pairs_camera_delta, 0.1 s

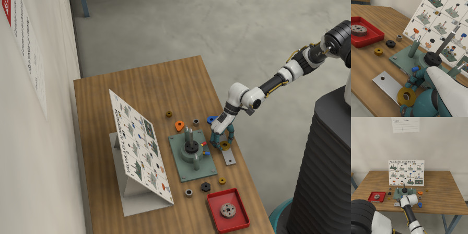R 202 111 1949, 17 81 56, -88 38 -29, 34, tips 15 24 124, 24 73 125, 6 72 124, -10 40 63, -21 39 57. Base. Camera 1562, -5 -67 -74

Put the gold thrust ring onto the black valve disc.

position x=-2 y=-12 z=-15 rotation rx=-0.1 ry=-0.4 rz=-0.4 grip=-15 thumb thumb_x=+2 thumb_y=+25 thumb_z=-8 index index_x=-2 index_y=-16 index_z=-4 middle middle_x=+0 middle_y=-14 middle_z=-4 ring ring_x=+0 ring_y=+0 ring_z=-2 little little_x=+0 little_y=+0 little_z=-2 | base forward=+0 left=+0 turn_left=+0.0
